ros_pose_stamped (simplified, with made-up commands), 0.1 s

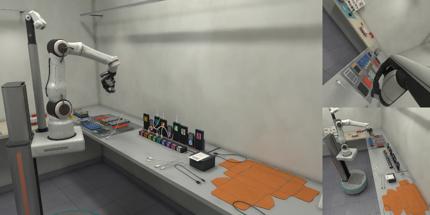R 436 363 1169, 28 17 -95, -41 91 4, 0, tips 25 56 155, 27 74 157, 9 64 89, -14 61 79, -31 60 72. Base. Camera 106 -1652 1538, 34 91 -24, 94 -35 -1
pose: {position: {x: 0.4364, y: 0.3630, z: 1.1691}, orientation: {x: -0.203, y: 0.965, z: 0.055, w: 0.156}}
gripper: {position: 0.0000}
thumb: {thumb_x: 0.0246, thumb_y: 0.0564, thumb_z: 0.1551}
index: {index_x: 0.0274, index_y: 0.0744, index_z: 0.1569}
middle: {middle_x: 0.0092, middle_y: 0.0642, middle_z: 0.0895}
ring: {ring_x: -0.0141, ring_y: 0.0612, ring_z: 0.0793}
little: {little_x: -0.0314, little_y: 0.0599, little_z: 0.0721}
base: {forward: 0.0000, left: 0.0000, turn_left: 0.000}

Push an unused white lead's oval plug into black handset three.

pose: {position: {x: 0.4473, y: 0.3442, z: 1.2235}, orientation: {x: -0.191, y: 0.957, z: 0.053, w: 0.211}}
thumb: {thumb_x: 0.0255, thumb_y: 0.0649, thumb_z: 0.1506}
index: {index_x: 0.0282, index_y: 0.0661, index_z: 0.1523}
middle: {middle_x: 0.0092, middle_y: 0.0634, middle_z: 0.0901}
ring: {ring_x: -0.0142, ring_y: 0.0615, ring_z: 0.0791}
little: {little_x: -0.0307, little_y: 0.0594, little_z: 0.0725}
base: {forward: 0.0000, left: -0.0001, turn_left: 0.000}
